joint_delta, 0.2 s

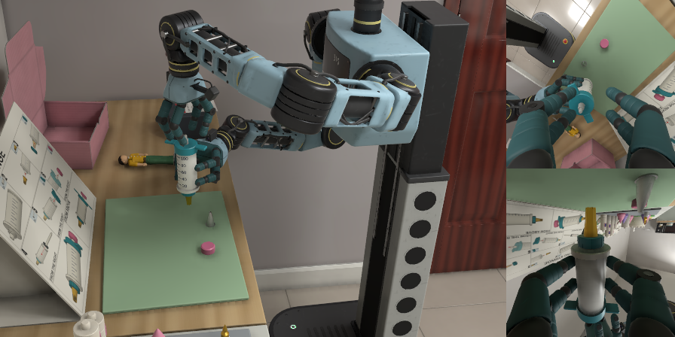R joints -8 -8 -24 112 -123 39 28, 468 97 122, 58 82 0, -82 58 0, 36, tips 19 -26 130, 19 26 131, -19 26 131, -19 -25 131. L joints 110 38 -92 95 108 -98 -86, 471 139 241, -2 -2 -100, 80 59 -3, 40, tips 19 28 130, 19 -27 131, -19 -29 131, -19 31 131. Torso joints 682. Base. Camera 564 1358 851, -16 -85 -50, -98 18 2

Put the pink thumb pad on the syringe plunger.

R501500500500500500500485t500528489i498455474m498455473r498544474 L492628466588464520450505t500501500i500497500m500499500r500501500 B500500500
